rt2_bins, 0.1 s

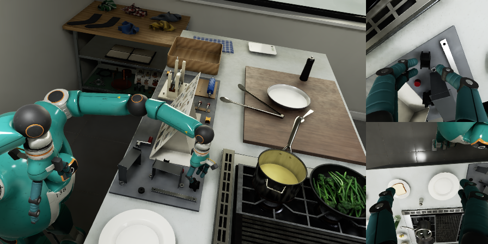R 277 -265 405, 0 0 -100, 0 100 0, 126, tips 0 -75 146, 12 74 147, -12 74 147. L 625 178 92, -1 1 -100, -54 -84 -1, 36, tips 0 27 145, 12 -26 147, -12 -26 146. Base. Camera 637 -720 1078, -8 78 -62, 98 19 10

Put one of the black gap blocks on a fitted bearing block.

0 128 128 128 128 128 128 0 128 128 128 128 128 128 128 128 128 128 128 126 128 128 129 182 128 128 128 128 128 128 128 128 128 128 128 128
